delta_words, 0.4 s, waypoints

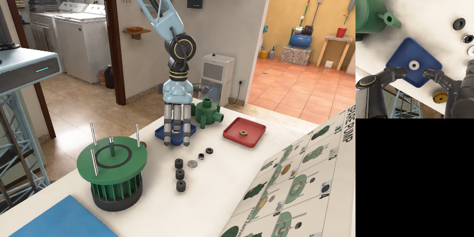R 9 425 678, -1 100 0, 1 0 -100, 33, tips 0 -29 158, 30 124 157, 0 27 160, -30 119 162. Base. Camera 467, 2 51 86, 100 -3 0

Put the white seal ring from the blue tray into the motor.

R left 1 down 29 tipaway 0 open 1t500500499i500500500m500500500r500505495 B500500499
